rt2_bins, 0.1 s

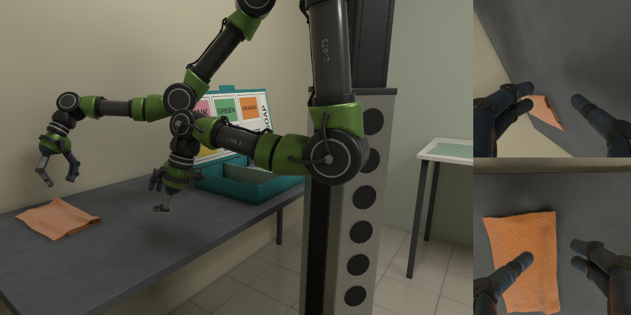R 704 -250 97, 0 -2 -100, -69 -72 2, 44, tips 0 -31 145, 12 30 146, -12 30 147. L 390 -35 97, 45 -57 -68, -8 74 -67, 44, tips 0 31 145, 12 -30 146, -12 -30 146. Base. Camera 309 799 399, -16 -96 -23, -99 16 0

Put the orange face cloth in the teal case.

0 129 127 128 129 128 127 165 128 128 128 128 128 128 128 128 128 136 124 128 136 124 117 166 128 128 128 128 128 128 128 128 128 128 128 128
